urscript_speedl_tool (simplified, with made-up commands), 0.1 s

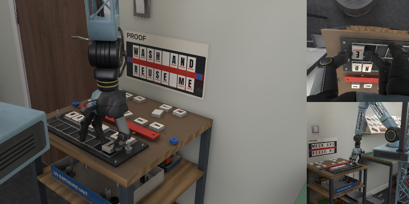R -119 479 795, 1 100 0, -78 1 62, 30, tips 0 -28 175, 30 95 176, 0 25 177, -30 95 176. Base. Camera 524, 1 40 92, 100 -2 0

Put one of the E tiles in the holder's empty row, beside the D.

speedl(in_tool([0.000, 0.002, 0.034, 0.00, 0.00, 0.00]), a=5)
rq_move(230)
set_thumb([0.000, 0.000, 0.000])
set_index([0.000, 0.000, 0.000])
set_middle([0.000, 0.000, 0.000])
set_ring([0.000, 0.000, 0.000])
set_base([0.000, 0.000, 0.00])
